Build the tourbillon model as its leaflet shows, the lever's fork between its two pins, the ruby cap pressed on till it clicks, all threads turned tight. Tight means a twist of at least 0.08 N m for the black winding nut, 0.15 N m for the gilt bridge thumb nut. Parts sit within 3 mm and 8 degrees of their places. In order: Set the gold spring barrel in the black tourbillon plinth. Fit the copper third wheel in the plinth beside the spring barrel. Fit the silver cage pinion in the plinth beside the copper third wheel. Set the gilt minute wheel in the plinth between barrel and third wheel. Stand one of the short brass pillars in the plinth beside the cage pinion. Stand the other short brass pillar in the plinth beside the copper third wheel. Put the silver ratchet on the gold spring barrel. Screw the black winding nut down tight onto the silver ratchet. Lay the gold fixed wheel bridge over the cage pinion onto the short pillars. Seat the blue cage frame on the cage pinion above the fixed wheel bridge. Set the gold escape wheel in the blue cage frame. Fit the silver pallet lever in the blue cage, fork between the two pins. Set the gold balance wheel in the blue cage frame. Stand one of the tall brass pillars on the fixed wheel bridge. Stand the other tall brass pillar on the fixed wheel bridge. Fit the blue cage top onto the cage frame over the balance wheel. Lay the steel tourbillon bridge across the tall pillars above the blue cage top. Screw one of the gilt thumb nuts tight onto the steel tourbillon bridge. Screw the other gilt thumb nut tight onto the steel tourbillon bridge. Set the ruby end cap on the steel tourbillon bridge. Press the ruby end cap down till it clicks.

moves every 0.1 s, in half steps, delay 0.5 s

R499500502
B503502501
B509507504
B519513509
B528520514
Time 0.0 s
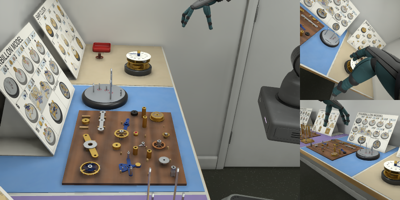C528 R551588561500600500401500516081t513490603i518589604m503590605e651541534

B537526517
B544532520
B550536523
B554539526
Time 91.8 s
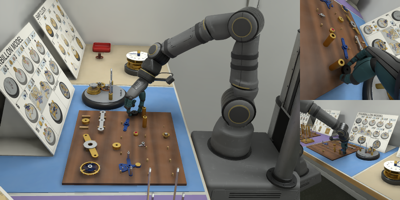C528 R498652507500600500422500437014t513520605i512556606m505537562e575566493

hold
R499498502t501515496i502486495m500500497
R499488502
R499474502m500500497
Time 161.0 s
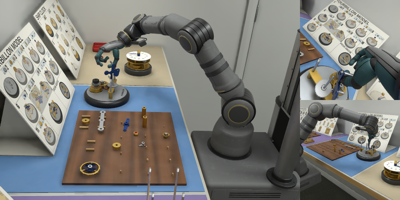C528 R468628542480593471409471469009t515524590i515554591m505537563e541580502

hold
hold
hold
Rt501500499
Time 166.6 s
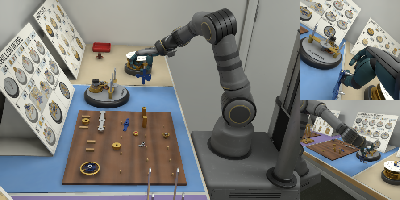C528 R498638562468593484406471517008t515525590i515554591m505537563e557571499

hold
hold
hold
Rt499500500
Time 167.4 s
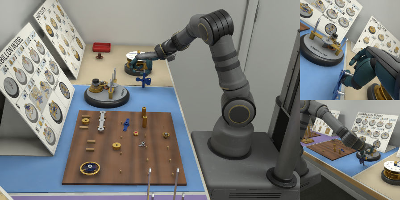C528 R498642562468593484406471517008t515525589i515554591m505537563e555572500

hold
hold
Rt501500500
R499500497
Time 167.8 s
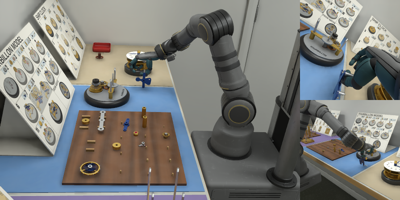C528 R498642562468593484406471517008t514525589i515554591m505537563e555572500

R498502495
R500504491
R499504488
R498504481
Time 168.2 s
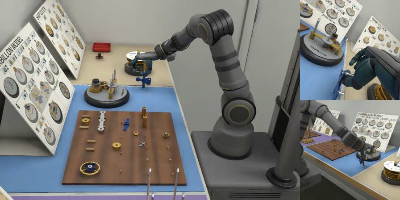C528 R498642562468593484406471517008t514525589i515554591m505537563e555572500

R498504477
R499504470
R499502466
R499504463
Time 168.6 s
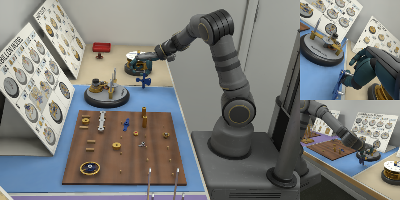C528 R498642561468593484406471517008t515525589i515554591m505537563e556571500

R499504462
R499506462
R499508462
R499512463t500500501
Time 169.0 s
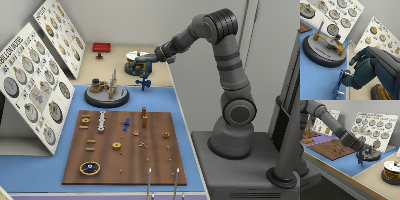C528 R498643558468593484406470517008t515525589i515554591m505537563e558570498

R499514463
R499518466
R499518470
R498516477
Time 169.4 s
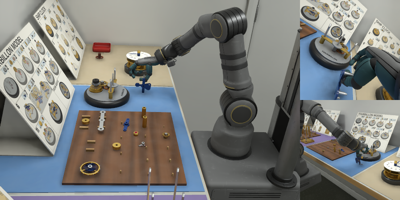C528 R498644552468593484406471517008t515525589i515554591m505537563e564568497

R497514483
R498510490
hold
hold
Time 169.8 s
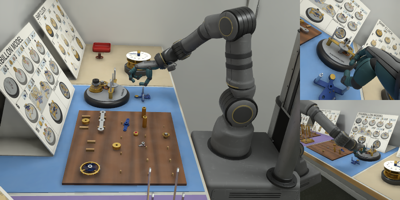C528 R498646546468593484406471517008t515525590i515554591m505537563e570567496

hold
hold
R500492500499494497500t499494500i499506500
R499484502500486496500t499490501i499510500
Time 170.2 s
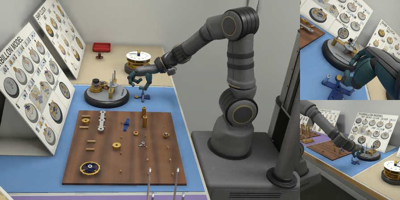C528 R498648543468593484406471517008t515525590i515554591m505537563e571567496

R501480503502472492500
R504482505503458490500t499495500
R509486505505442487500
R513492505506432483500
R517496506507426481500
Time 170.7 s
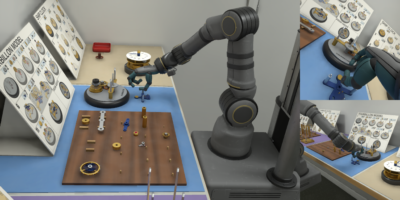C528 R498648543469594484406471515012t514522590i514557592m505537563e571567496

R520502506509424482500e413540530
R518506505511422483500
R516512504512422486500
R513516502514422487500
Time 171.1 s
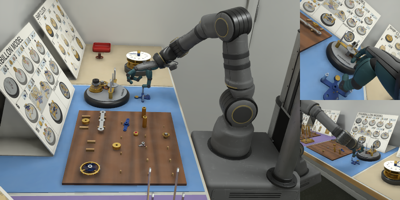C528 R499645544478595480403476493023t513515591i514564591m505537563e561569497

R510518503514424489500
R504518500513432491500
R503518499513442493500
R501516498509458496500
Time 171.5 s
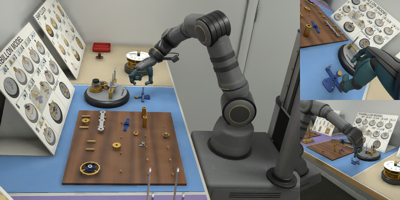C528 R502645544496598480412487454023t513515590i514564591m505537563e549575501

R501514498508472497500
R500510500505484498500
R498506499503492499500
hold
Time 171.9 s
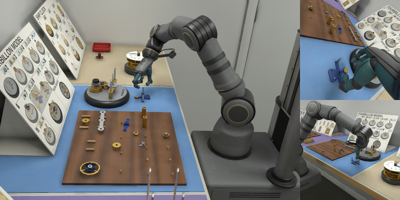C528 R504648545508599488437496422023t513515590i514564591m505537563e542580504

hold
hold
R500510500
R499522502e488510501
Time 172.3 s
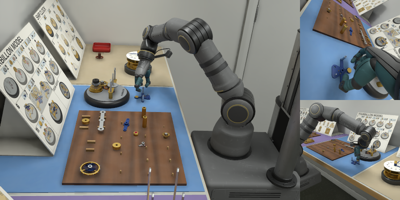C528 R505650545510599494450500414023t513515590i514564591m505537563e541581504

R499536502e483516503
R499542502
R500536500
R500526500
R500514500
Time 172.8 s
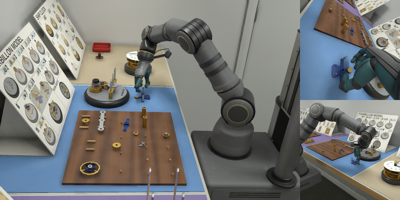C528 R504651545511599494451500413023t513515590i514564591m505537563e540581505

R500506500500498500500
R500502500
hold
hold
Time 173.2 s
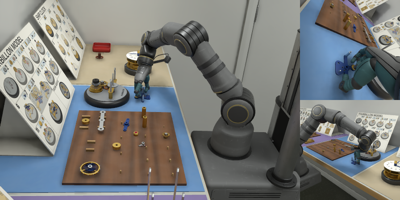C528 R504657545511599494451500413023t513515590i514564591m505537563e538584505

Rt500503500i500497500
Rt501505500i501495500
R500502500t501504500
Rt501503500i501495500
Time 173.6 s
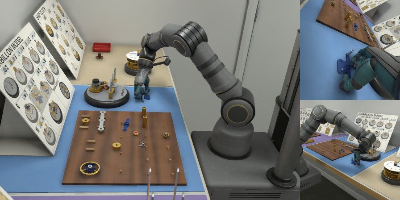C528 R504658545511599494451500413023t513515590i514564591m505537563e538584505

Ri500495500
Rt500502500i500495500
Rt500503500i499500500
Rt501504500i500501500
Rt501505500
